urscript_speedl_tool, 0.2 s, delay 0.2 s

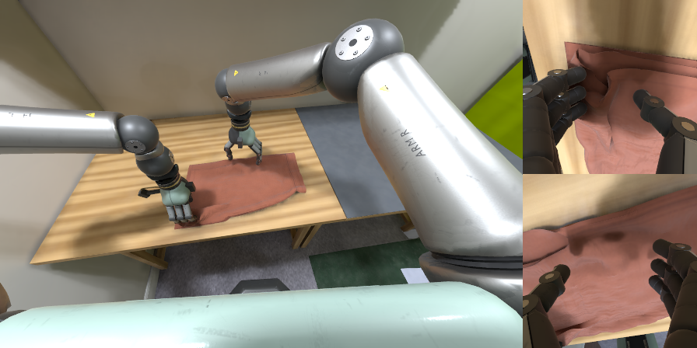R -66 500 473, 0 100 0, 100 0 -4, 92, tips 0 -55 145, 23 54 147, 0 54 147, -23 54 147. L -247 538 271, 0 100 -3, -12 3 99, 53, tips 0 36 145, 23 -34 147, 0 -35 147, -23 -34 146. Base. Head -3 52. Camera 575, 0 79 61, 100 0 0

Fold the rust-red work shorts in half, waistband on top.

speedl(in_tool([0.029, -0.032, 0.017, -0.02, -0.04, -0.33]), a=5) # right
rq_move(68) # right
set_thumb([0.000, 0.000, 0.000]) # right
set_index([0.000, 0.000, 0.000]) # right
set_middle([0.000, 0.000, 0.000]) # right
set_ring([0.000, 0.000, 0.000]) # right
speedl(in_tool([-0.001, 0.002, 0.020, 0.00, 0.00, 0.00]), a=5) # left
rq_move(147) # left
set_thumb([0.000, 0.000, 0.000]) # left
set_index([0.000, 0.000, 0.000]) # left
set_middle([0.000, 0.000, 0.000]) # left
set_ring([0.000, 0.000, 0.000]) # left
set_base([0.000, 0.000, 0.00])
set_head([0.00, 0.00])
